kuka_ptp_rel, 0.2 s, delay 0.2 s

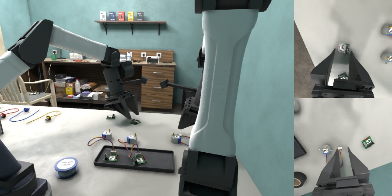R joints -6 5 120 47 79 89, 372 -255 842, 14 18 -97, 99 -8 12, 28. L joints 34 52 56 65 71 104, 432 -72 833, -9 -34 -94, -93 37 -5, 44. Camera -183 -252 1092, 94 19 -29, 21 -98 2

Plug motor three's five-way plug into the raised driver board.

R: PTP_REL {A1 -0.09, A2 0.34, A3 0.09, A4 0.00, A5 0.02, A6 0.47}
R: GRIP(27.8)
